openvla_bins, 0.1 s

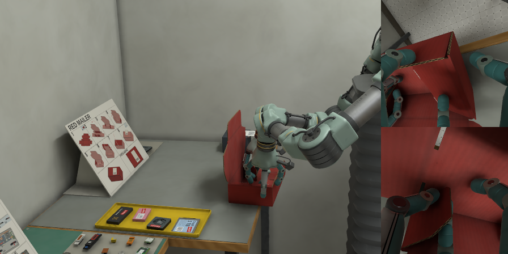R 231 184 1894, -20 95 25, -41 15 -90, 28, tips 0 -16 148, 40 24 147, 2 1 138. L 243 195 1698, 2 87 50, -14 49 -86, 81, tips 0 45 147, 44 -25 147, -42 -27 147. Base. Camera 1520, -5 -96 -28

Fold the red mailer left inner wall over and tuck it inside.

128 128 128 128 128 128 68 128 128 128 128 128 128 128 128 128 127 126 127 124 135 116 134 128 127 128 128 127 128 128 128 128 128 128 128
